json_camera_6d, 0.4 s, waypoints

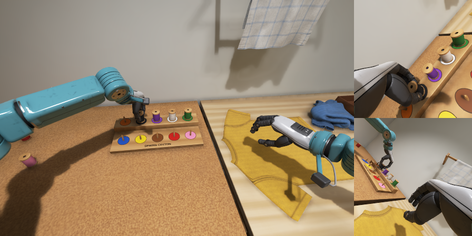R 260 56 496, -33 31 89, -46 -88 13, 24, tips 15 27 124, 21 66 125, 4 66 125. L -147 -10 620, 1 75 66, -8 66 -75, 23, tips 15 -28 124, 22 -66 125, 4 -65 124. Base. Head 0 40. Camera 1259, 0 -76 -64
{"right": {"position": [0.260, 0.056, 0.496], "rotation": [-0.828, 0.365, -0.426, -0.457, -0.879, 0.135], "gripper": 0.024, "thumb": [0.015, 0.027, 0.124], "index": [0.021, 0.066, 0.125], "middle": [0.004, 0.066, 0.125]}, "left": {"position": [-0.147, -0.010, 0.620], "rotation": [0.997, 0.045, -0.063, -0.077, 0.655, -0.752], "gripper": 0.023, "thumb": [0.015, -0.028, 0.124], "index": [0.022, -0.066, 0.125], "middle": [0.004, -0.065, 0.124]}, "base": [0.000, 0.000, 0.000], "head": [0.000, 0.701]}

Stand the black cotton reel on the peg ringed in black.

{"right": {"position": [0.260, 0.057, 0.496], "rotation": [-0.828, 0.365, -0.426, -0.457, -0.879, 0.135], "gripper": 0.024, "thumb": [0.015, 0.027, 0.124], "index": [0.021, 0.067, 0.125], "middle": [0.004, 0.066, 0.125]}, "left": {"position": [-0.147, -0.008, 0.622], "rotation": [0.997, 0.045, -0.063, -0.077, 0.656, -0.751], "gripper": 0.008, "thumb": [0.016, -0.033, 0.123], "index": [0.021, -0.062, 0.124], "middle": [0.004, -0.064, 0.123]}, "base": [0.000, 0.000, 0.000], "head": [0.001, 0.700]}
